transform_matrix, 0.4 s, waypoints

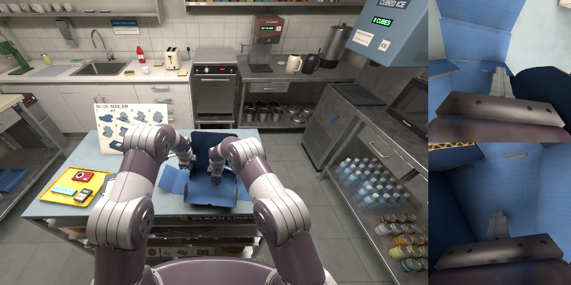R 517 -14 895, 2 0 -100, -100 9 -2, 0. L 566 126 965, 27 -3 -96, 96 -9 27, 0. Base. Head 0 43. Camera 21 0 1650, 73 0 -69, 0 -100 0
right matrix: -0.088 -0.996 0.016 0.517 -0.996 0.088 0.001 -0.014 -0.003 -0.016 -1.000 0.895; gripper: 0.000
left matrix: 0.098 0.958 0.270 0.566 0.995 -0.094 -0.028 0.126 -0.002 0.272 -0.962 0.965; gripper: 0.000
base: 0.000 0.000 0.000
head: 0.000 0.758

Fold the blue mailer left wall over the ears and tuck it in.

right matrix: -0.087 -0.996 0.006 0.508 -0.996 0.087 0.000 -0.021 0.000 -0.006 -1.000 0.919; gripper: 0.035
left matrix: 0.098 0.962 0.254 0.566 0.995 -0.095 -0.026 0.126 -0.001 0.255 -0.967 0.955
